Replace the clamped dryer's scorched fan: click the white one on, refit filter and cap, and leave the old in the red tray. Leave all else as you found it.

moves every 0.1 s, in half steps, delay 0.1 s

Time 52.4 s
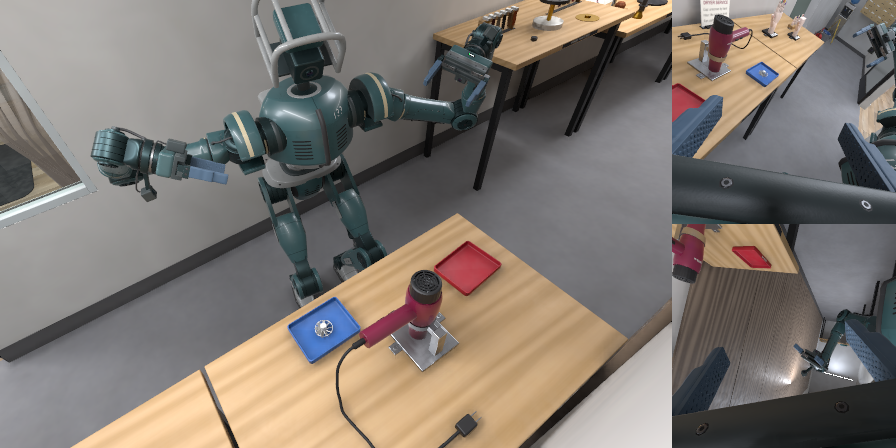C546 R431625410588546514465541584110e347645450 L561618473440530425420476555110e595673537

hold
R500496500 L500496500
R500488500e500488500 L500488500e500488500
R500478500e499472503 L500478500e500478500
R500466500e500466500 L500466500e500466500
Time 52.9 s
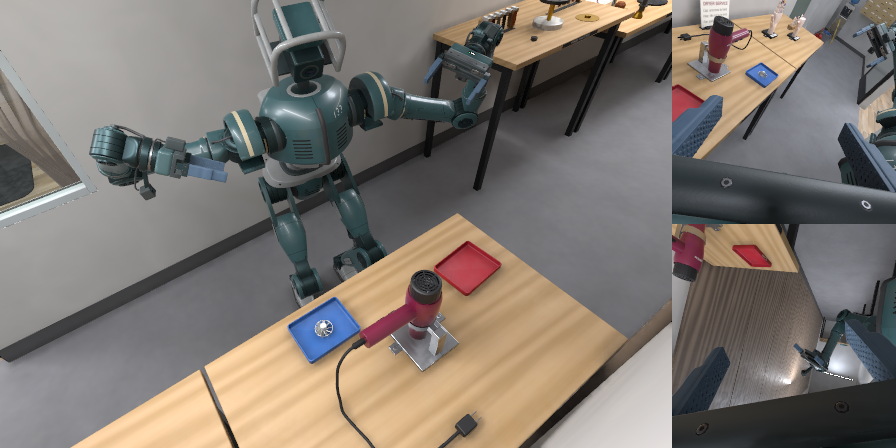C546 R431622410588546514465541584110e348643450 L561615473440530425420476555110e596671537

R500456500e504468489 L500456500e501456502
R500446500e507468483 L500448500e503446501
R500452500e504464489 L500452500e503452501
R499464498e500462500 L500462500e500462500
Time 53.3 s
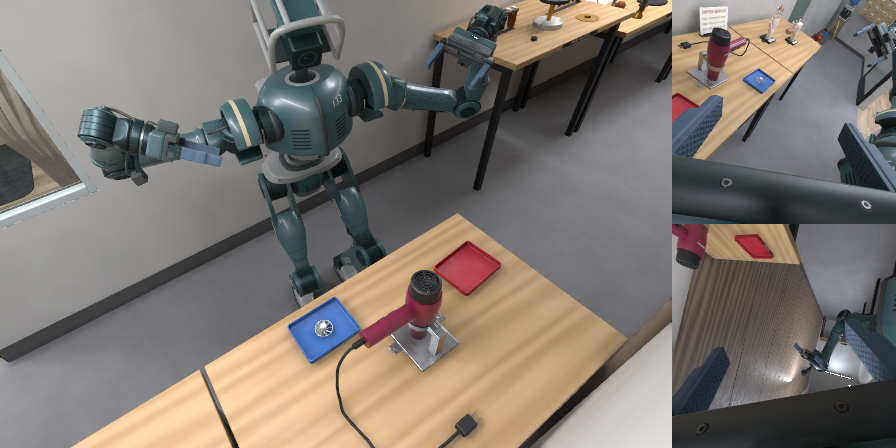C546 R431612410588546514465541584110e348638447 L561606473440530425420476555110e596662537

R500464500e498462501 L500464500e500466500
R501464502e499462503 L500464500e499466498
R502462499e501464497 L500462500e500462500
R500462500e498460501 L500462500e500462500
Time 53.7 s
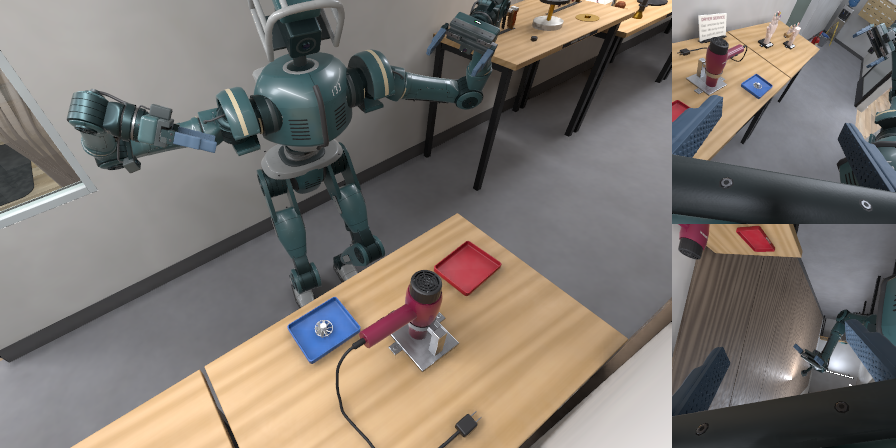C546 R431603410588546514465541584110e349627447 L561596473440530425420476555110e596652537

R500462500e499460503 L500462500e500462500
R500462500e499460503 L500464500e500464500
R500466500e499462503 L500466500e500466500
R500464500e501468497 L500464500e500464500
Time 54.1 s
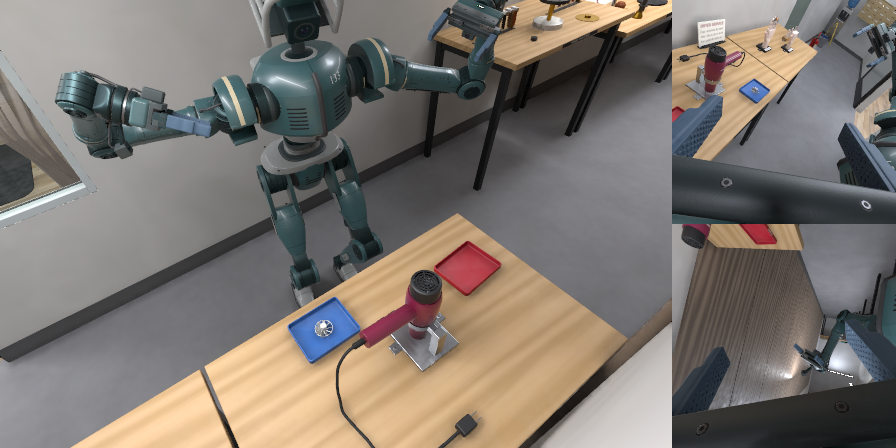C546 R431595410588546514465541584110e348619448 L561588473440530425420476555110e596644537

R500462500e501466497 L500462500e500462500
R500464500e499460503 L500464500e500464500
R500466500e500464500 L500466500e500466500
R500466500e501468497 L500466500e500466500
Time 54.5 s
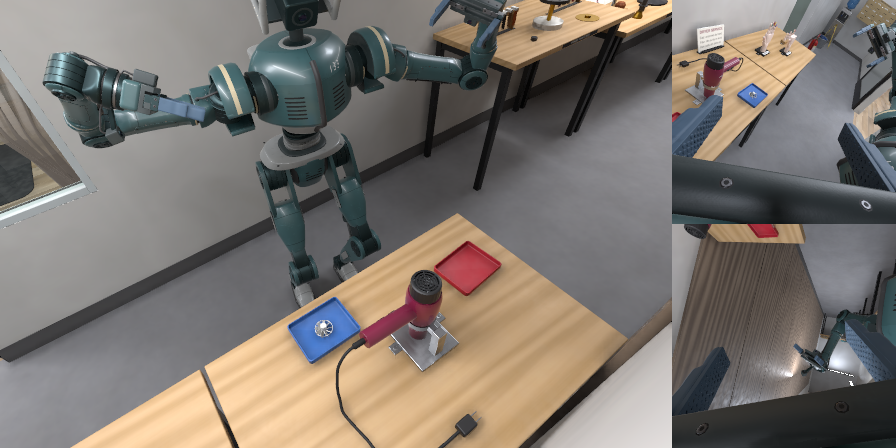C546 R431588410588546514465541584110e348613447 L561581473440530425420476555110e596637537

R499466498e500464500 L500466500e500466500
R500468500e498462505 L500468500e499468498
R500476500e493454517 L500476500e496476497
R500488500e492464520 L500488500e496488497
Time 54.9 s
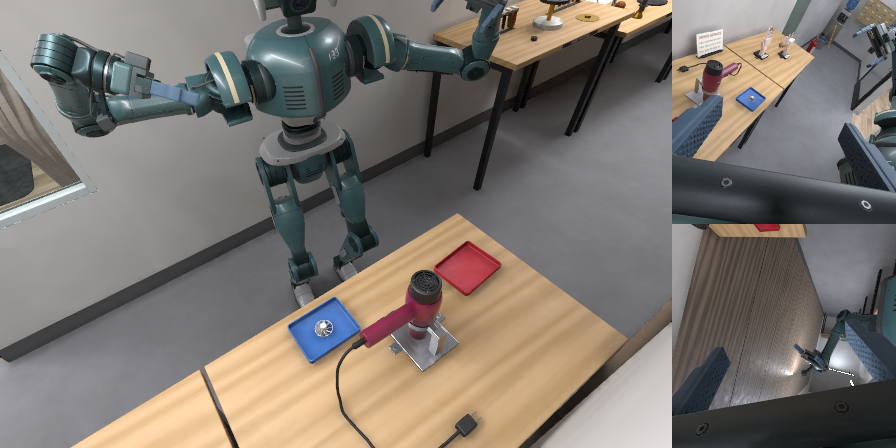C546 R431580410588546514465541584110e348602449 L561573473440530425420476555110e596629537

R500496500e497484508
hold
hold
hold
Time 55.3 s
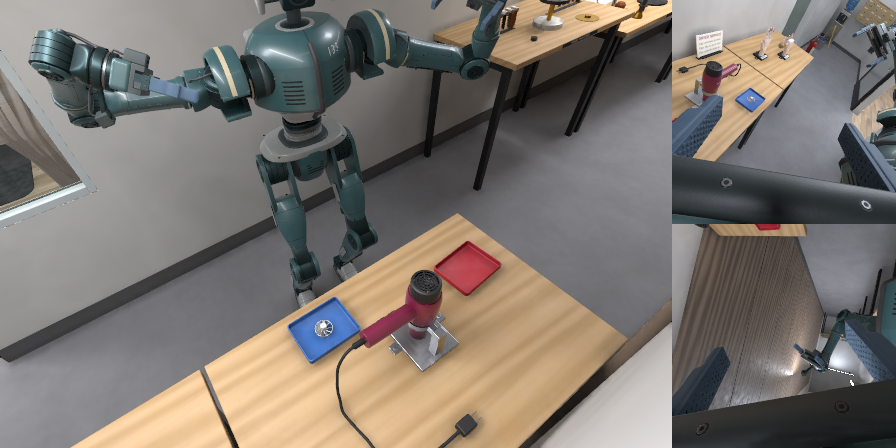C546 R431580410588546514465541584110e347600450 L561573473440530425420476555110e595629537

hold
B502498501
B507494503
B514489505
B521483507
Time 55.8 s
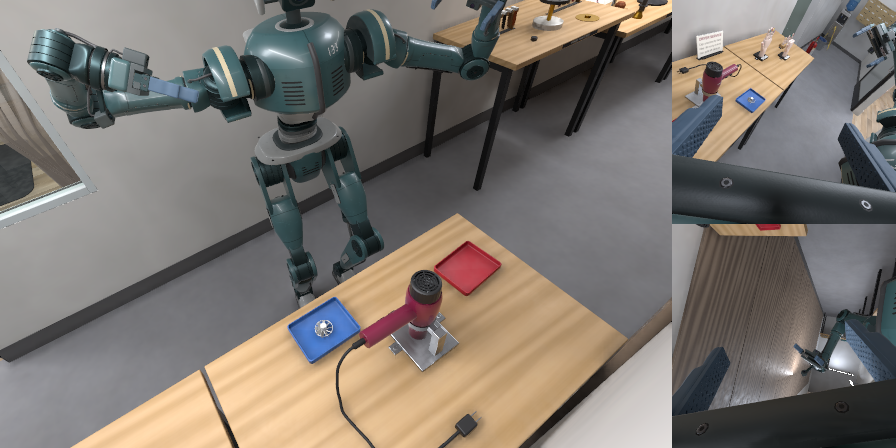C546 R431580408588546514464541584110e347600445 L561573471441529425419476554110e594629534

B527477509
B532473512
B536470514
B539468514
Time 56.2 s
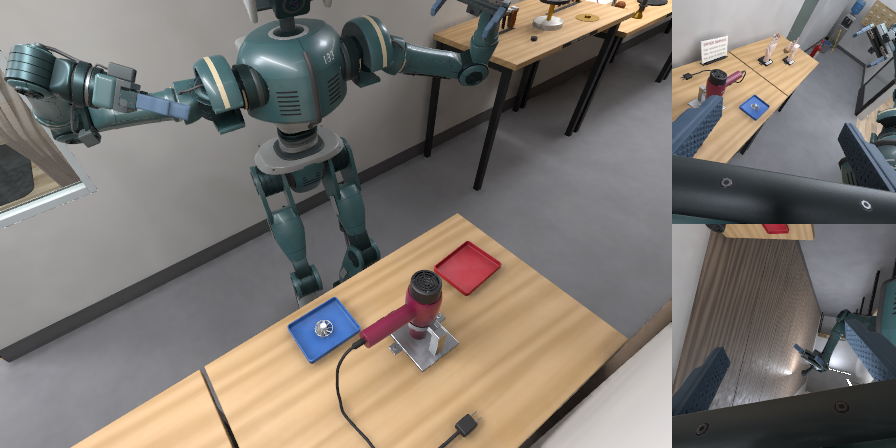C546 R431580390587546517462541583110e346600424 L558573458443530423418476552110e590629521

B542466515
B543466515
B542466515
B539468515
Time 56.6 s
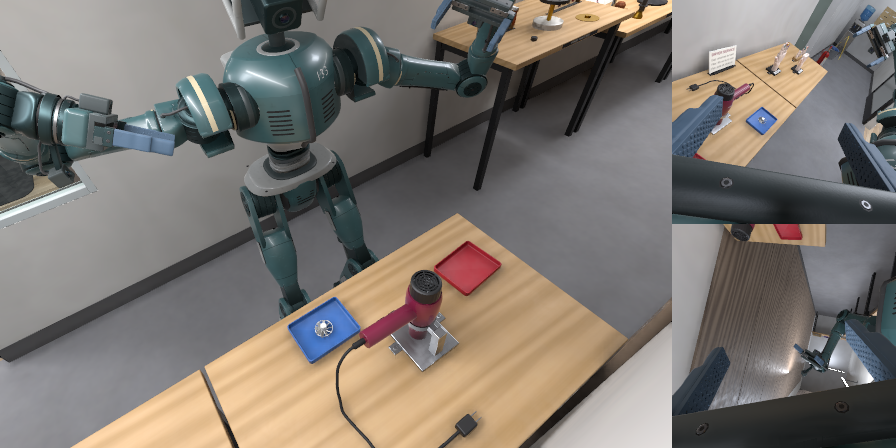C546 R432580365586546521458541581110e345601395 L556573439447530421415476548110e584629504

B537470514
B533473512
B528476510
B522481508
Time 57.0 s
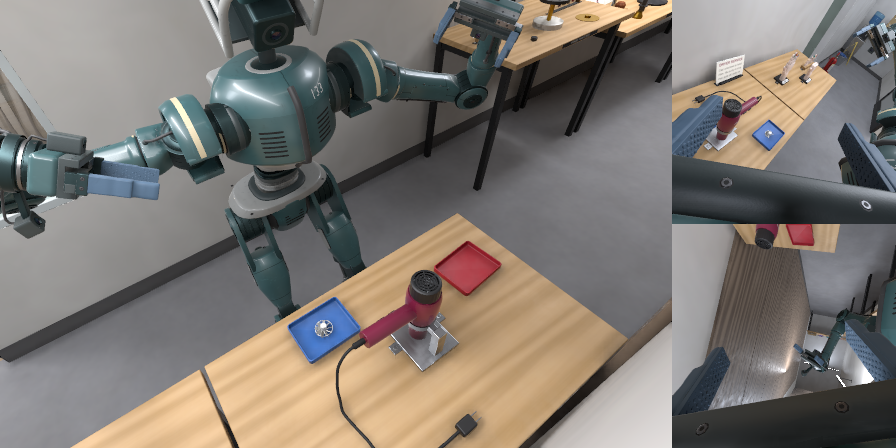C546 R434580344585546525455541579110e346601371 L555573422450530419414476544110e581629489

B516487506
B510492504
hold
hold
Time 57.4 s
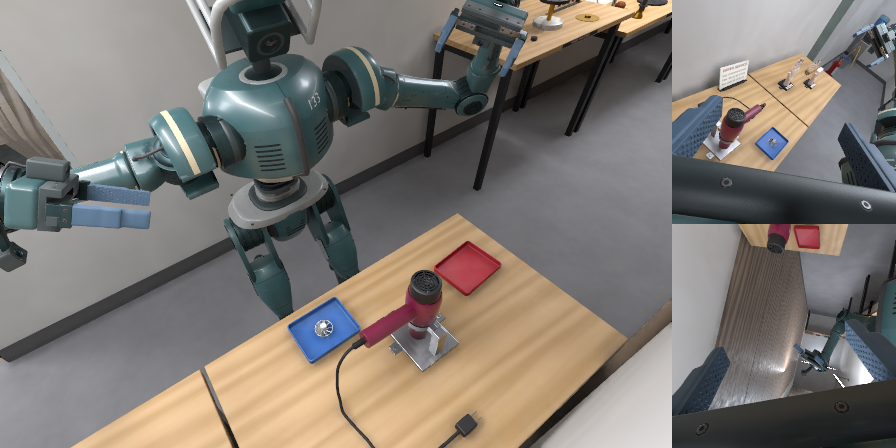C546 R435580336585546526453541579110e346601364 L554573416451530418413476543110e579629485

hold
hold
hold
hold
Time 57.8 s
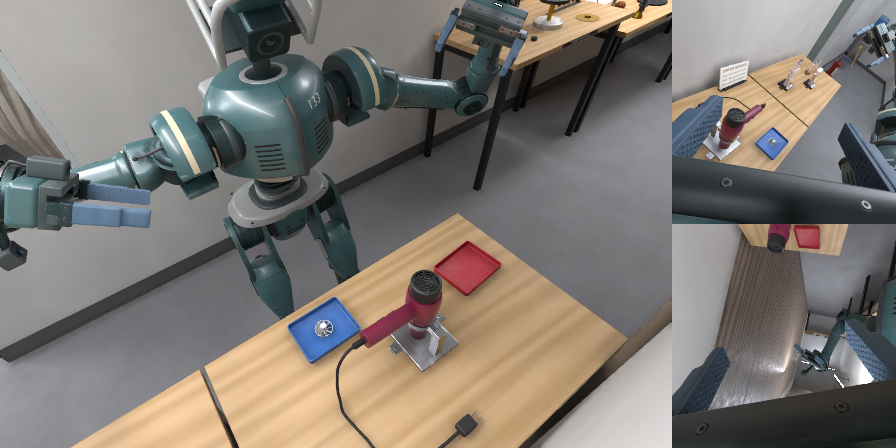C546 R435580336585546526454541579110e346600364 L554573417451530418413476543110e579629485

hold
hold
Re502506495
Re503512492
Re504514489
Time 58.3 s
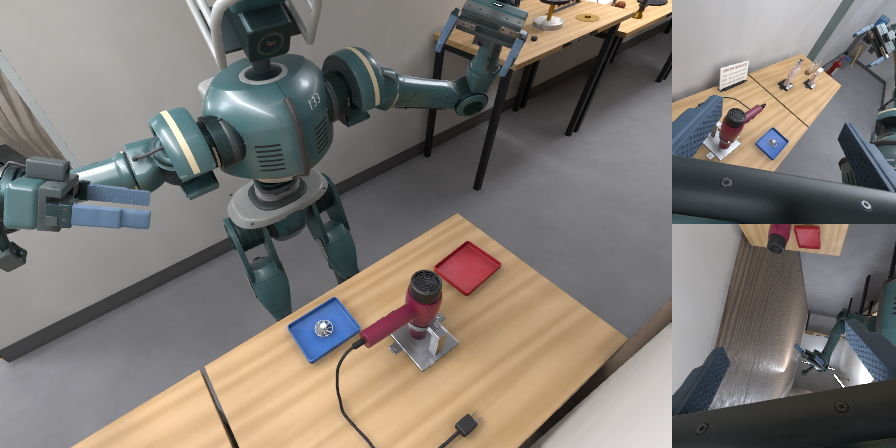C546 R435580336585546526454541579110e346602363 L554573417451530418413476543110e579629485

hold
Re504508489
hold
Re502506495
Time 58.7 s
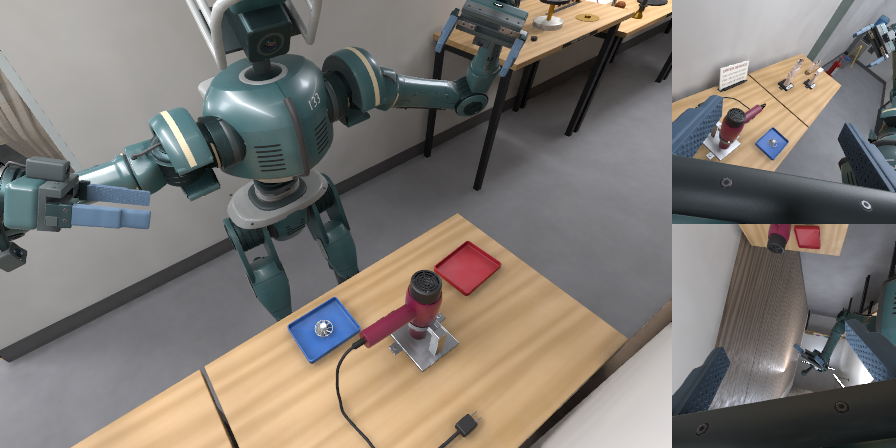C546 R435580336585546526453541578110e347604361 L554573417451530418413476543110e580629485

hold
Re501504497
hold
Re499502498
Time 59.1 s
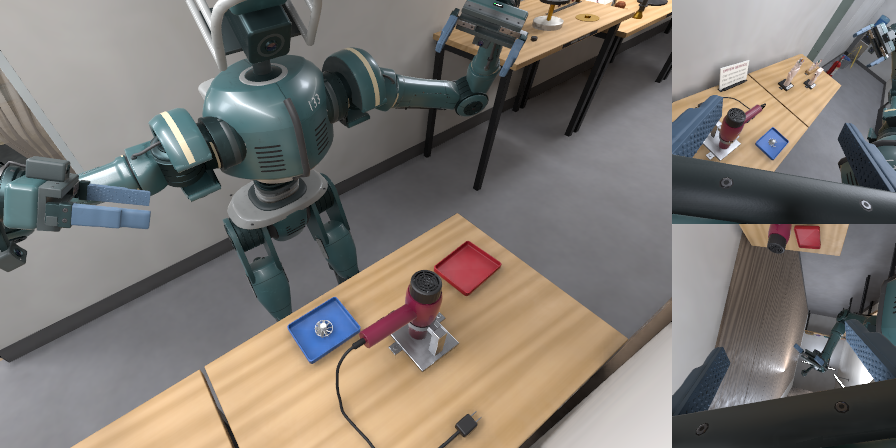C546 R435580336585546526454541579110e348604361 L554573417451530418413476543110e580629485

Re499500498
Re499502498
Re499502498
Re499502498
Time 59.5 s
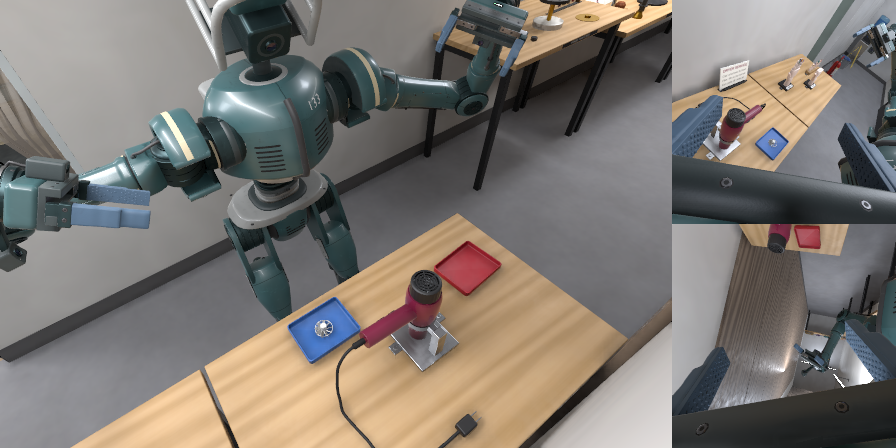C546 R435580336585546526454541579110e348605361 L554573417451530418413476543110e580628485

R500502500500500500470e499502498 L500500500500500500460
R509506500505508502500e496502502 L503512496502498499460
R525514501513518505500e494502505 L508528489505494497460
R546526504521534507500 L515552481510490493460
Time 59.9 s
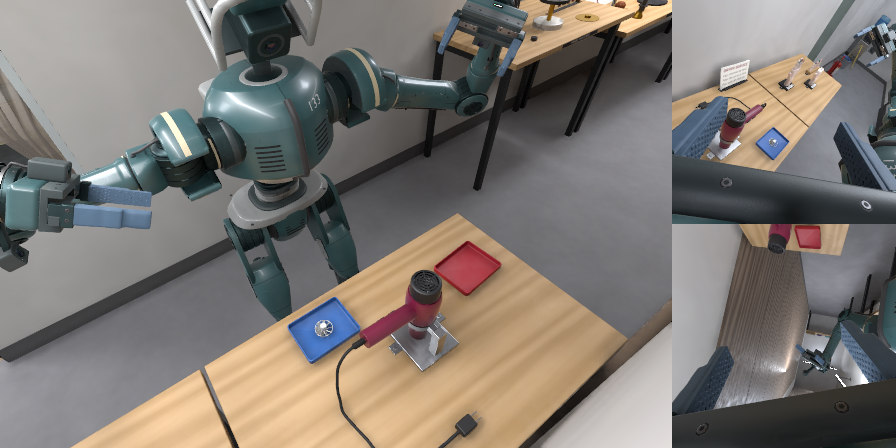C546 R435580336585546525455539580098e348605361 L554574416452530418413476542097e579629485

R567538505530548512500 L521574474515486490464
R579546506536556514500e505500491 L523588469517482489500
R583550506540562514500 L525594465518480487500
R583550506540564514500e535498454 L526596467518480487500
